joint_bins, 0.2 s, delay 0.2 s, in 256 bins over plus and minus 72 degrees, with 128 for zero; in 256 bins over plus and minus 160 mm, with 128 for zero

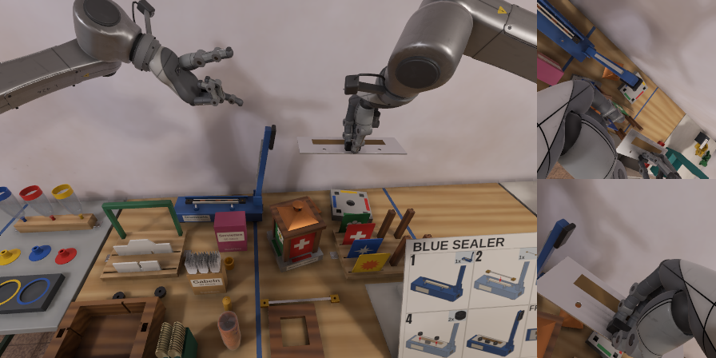R joints 77 74 -49 115 -107 89 -119, 572 -235 382, 0 0 -100, 100 -9 0, 7, tips 17 39 134, 26 62 135, 7 62 135, -11 47 60. L joints 84 56 -68 78 -39 61 -79, 661 13 493, -19 -98 2, -27 7 96, 71, tips 9 10 133, 17 -108 136, 6 -47 81, -11 -43 71. Torso joints 759. Base. Head -6 40. Camera 141 -9 667, 76 -7 -65, -10 -100 0

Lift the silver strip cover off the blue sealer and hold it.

128 128 128 128 128 128 128 0 128 128 128 128 128 128 128 128 128 128 128 128 137 122 124 118 106 145 118 176 128 128 128 128 128 128 128 128 128 128 128 128 128 128 128 128 128 128
